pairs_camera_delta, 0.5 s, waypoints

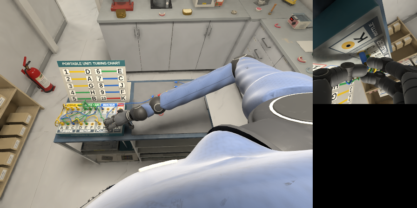R -287 103 894, -79 22 57, -41 50 -76, 0, tips 0 -7 157, 15 12 162, -15 2 158. Base. Head -25 58. Camera 906, 0 -52 -85

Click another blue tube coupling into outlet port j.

position x=+1 y=+2 z=+9 rotation rx=+0.6 ry=+0.0 rz=-0.1 thumb thumb_x=+0 thumb_y=+9 thumb_z=-6 index index_x=+0 index_y=-13 index_z=-7 middle middle_x=+0 middle_y=-6 middle_z=-3 | base forward=+0 left=+0 turn_left=+0.0 | head pan=+0.1 tilt=+0.0
